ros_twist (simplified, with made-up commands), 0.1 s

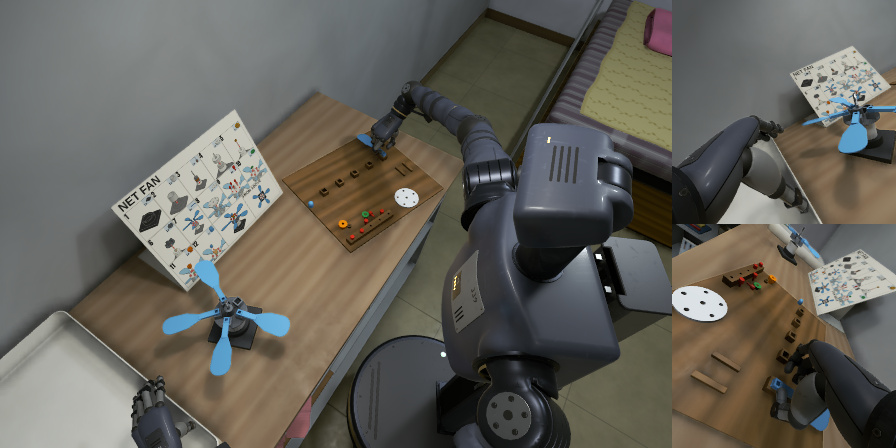R 258 -697 42, 2 2 -100, 70 72 3, 13, tips 17 27 106, 18 67 107, 6 43 74, -10 40 66, -22 39 60. L 668 213 151, 16 -54 -82, -67 55 -50, 96, tips 15 12 123, 21 -106 124, 4 -106 125, -13 -107 122, -28 -104 102. Base. Camera 358 361 1088, 2 -57 -82, -99 -11 5

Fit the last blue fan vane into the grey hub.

right_twist: {linear: {x: 0.000, y: -0.001, z: -0.031}, angular: {x: 0.00, y: 0.00, z: 0.00}}
right_gripper: {position: 0.013}
right_thumb: {thumb_x: 0.000, thumb_y: 0.000, thumb_z: 0.000}
right_index: {index_x: 0.000, index_y: 0.000, index_z: 0.000}
right_middle: {middle_x: 0.000, middle_y: 0.000, middle_z: 0.000}
right_ring: {ring_x: 0.000, ring_y: 0.000, ring_z: 0.000}
right_little: {little_x: 0.000, little_y: 0.000, little_z: 0.000}
left_twist: {linear: {x: 0.000, y: 0.000, z: 0.000}, angular: {x: 0.00, y: 0.00, z: 0.00}}
left_gripper: {position: 0.096}
left_thumb: {thumb_x: 0.000, thumb_y: 0.000, thumb_z: 0.000}
left_index: {index_x: 0.000, index_y: 0.000, index_z: 0.000}
left_middle: {middle_x: 0.000, middle_y: 0.000, middle_z: 0.000}
left_ring: {ring_x: 0.000, ring_y: 0.000, ring_z: 0.000}
left_little: {little_x: 0.000, little_y: 0.000, little_z: 0.000}
cmd_vel: {linear: {x: 0.000, y: 0.000}, angular: {z: 0.00}}
